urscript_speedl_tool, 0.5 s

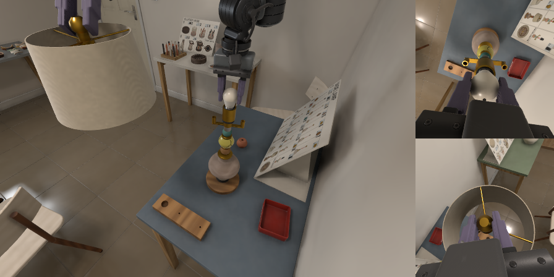R -209 70 348, 4 69 -72, -100 -1 -6, 26. L 66 277 471, 0 100 0, 95 0 -30, 43. Base. Camera 1428, 0 68 73, 100 0 0

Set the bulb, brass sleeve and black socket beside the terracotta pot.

speedl(in_tool([0.000, 0.000, 0.000, 0.00, 0.00, 0.00]), a=5) # right
rq_move(214) # right
speedl(in_tool([0.000, 0.000, -0.001, 0.00, -0.01, -1.34]), a=5) # left
rq_move(157) # left
set_base([0.000, 0.000, 0.000])
